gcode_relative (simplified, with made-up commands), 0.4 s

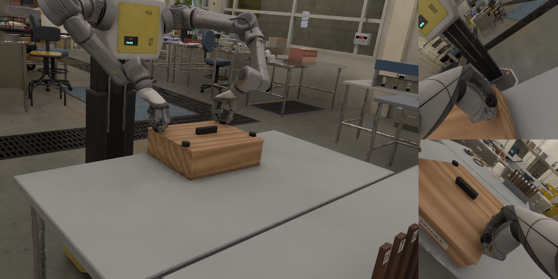R 541 -163 123, 2 0 -100, 99 16 2, 21, tips 16 33 132, 25 70 134, 7 71 133, -11 44 68. L 560 161 126, -3 1 -100, 99 17 -3, 37, tips 14 -24 134, 26 -77 135, 7 -77 135, -10 -44 71. Base. Camera 1680 -981 529, -69 66 -30, 67 74 10

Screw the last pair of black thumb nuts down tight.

T1 G91 G1 X0.5 Y0.1 Z-0.6 A-0.1 B-0.1 C46.9 S42.7
T1 M100 (thumb) -2.5 -30.1 8.9
T1 M100 (index) 1.3 13.0 3.3
T1 M100 (middle) 0.1 12.6 4.7
T1 M100 (ring) 0.0 0.1 3.3
T2 G91 G1 X0.0 Y1.4 Z-0.8 A0.5 B-0.2 C46.7 S37.5
T2 M100 (thumb) 0.3 1.6 -0.2
T2 M100 (index) 0.0 -1.2 -0.3
T2 M100 (middle) 0.0 -1.9 -0.6
